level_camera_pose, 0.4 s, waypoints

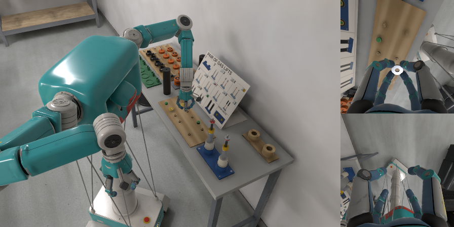R -149 683 451, 0 100 0, -92 0 39, 62, tips 0 -38 123, 38 0 123, 0 38 123, -38 0 123. L 76 977 1118, 1 100 0, 0 0 -100, 21, tips 0 17 123, 17 0 123, 0 -17 123, -18 0 123. Base. Camera 1120, -1 67 74, 100 1 0
R463671363500600500408500539062t500500500i500500500m500500500r500500500 L519744529501600500500500400021t500500500i500500500m500500500r500500500 B500500500

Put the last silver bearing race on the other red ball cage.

Rm500501500 L536719502500600500479500402006t500497499i497500499m500504499r503500499
